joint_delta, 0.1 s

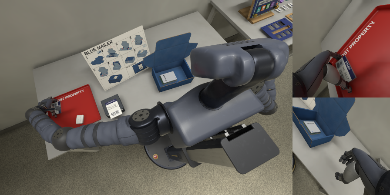R joints -35 37 62 137 80 -92 -18, 278 -420 167, 0 0 -100, 94 34 0, 38, tips 15 20 124, 21 73 125, 4 73 125, -12 74 122, -27 76 109. L joints 50 72 -71 40 129 -39 -64, 498 715 17, 2 13 -99, -99 12 -1, 96, tips 15 12 123, 24 -106 124, 6 -106 125, -10 -40 67, -22 -39 60. Torso joints 675. Base. Camera -13 254 880, 35 -15 -92, -41 -91 -1

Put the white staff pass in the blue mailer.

R500500500501500500501501t501500500i500500499m500499500l500500500 L501499500498499499500481t500486502i500515502m500512500r500500500l500500500
